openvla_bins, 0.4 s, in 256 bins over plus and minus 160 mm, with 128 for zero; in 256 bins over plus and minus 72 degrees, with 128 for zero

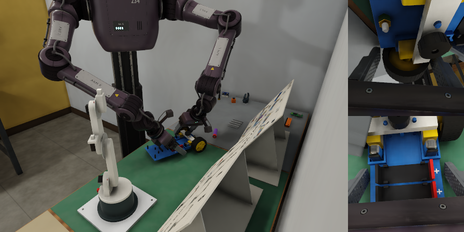R 8 125 915, 58 51 64, 50 39 -77, 110. L 44 69 989, -41 59 70, -85 4 -53, 74. Base. Camera 546, 0 -89 -45

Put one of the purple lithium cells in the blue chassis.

129 125 126 128 128 128 255 128 125 127 128 128 128 171 128 128 128
